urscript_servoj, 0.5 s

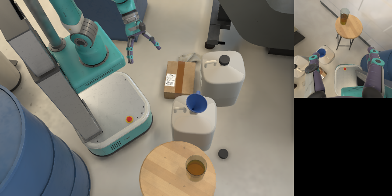R joints 43 -15 126 -62 61 140, 190 -297 969, -11 -67 -73, -99 -1 15, 106, tips 0 -63 122, 10 62 123, -10 62 123. Torso joints 389. Camera -82 -907 1857, 17 44 -88, 83 -54 -11
servoj([0.7519, -0.2669, 2.1975, -1.0843, 1.0635, 2.4458])
rq_move(0)
set_thumb([0.000, -0.063, 0.122])
set_index([0.010, 0.062, 0.123])
set_middle([-0.010, 0.062, 0.123])
set_torso([0.389])

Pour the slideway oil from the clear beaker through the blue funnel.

servoj([1.0068, 0.0557, 2.0401, -0.9301, 0.5813, 2.3724])
